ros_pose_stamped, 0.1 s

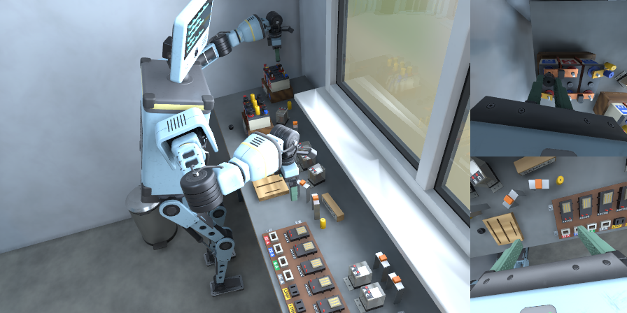R 333 -436 204, 0 1 -100, 0 -100 -1, 110. L 604 512 187, 1 0 -100, -24 -97 0, 22. Base. Camera 96 -1275 1113, 7 76 -65, 96 -22 -15
right_pose: {position: {x: 0.3325, y: -0.4358, z: 0.2044}, orientation: {x: -1.000, y: 0.000, z: 0.000, w: 0.005}}
right_gripper: {position: 0.1100}
left_pose: {position: {x: 0.6039, y: 0.5122, z: 0.1874}, orientation: {x: -0.993, y: 0.120, z: -0.003, w: 0.002}}
left_gripper: {position: 0.0222}
base: {forward: 0.0000, left: 0.0000, turn_left: 0.000}

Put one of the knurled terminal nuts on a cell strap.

right_pose: {position: {x: 0.3326, y: -0.4358, z: 0.2044}, orientation: {x: -1.000, y: 0.000, z: 0.000, w: 0.005}}
left_pose: {position: {x: 0.6043, y: 0.5112, z: 0.1772}, orientation: {x: -0.994, y: 0.105, z: -0.003, w: 0.002}}
left_gripper: {position: 0.0000}
base: {forward: 0.0000, left: -0.0002, turn_left: 0.000}
